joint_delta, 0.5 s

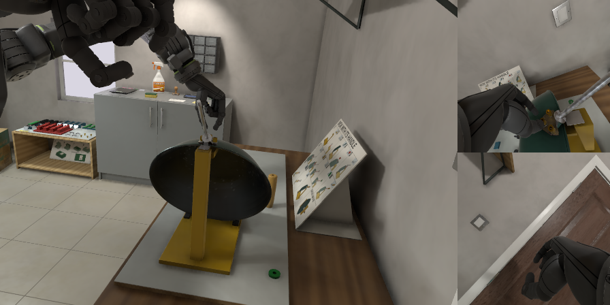R joints 84 63 -56 113 42 -65 50, 602 -279 509, 64 0 -77, 77 0 64, 11, tips 14 23 91, 14 56 92, 5 36 62, -8 34 55, -17 33 50. L joints 125 50 -123 110 72 -62 90, 564 215 335, 6 -18 -98, -93 -37 1, 4, tips 13 -28 105, 13 -52 105, 5 -37 62, -8 -34 55, -18 -33 50. Torso joints 786. Base. Camera 701 -531 538, -11 94 -33, 99 15 8

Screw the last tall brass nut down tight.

R502499501500502499499501t500500500i501499500m500500500r500500500l500500499 L516424486466527415483501t500500500i500500500m500500500r500500500l500500500 T499 B500500500
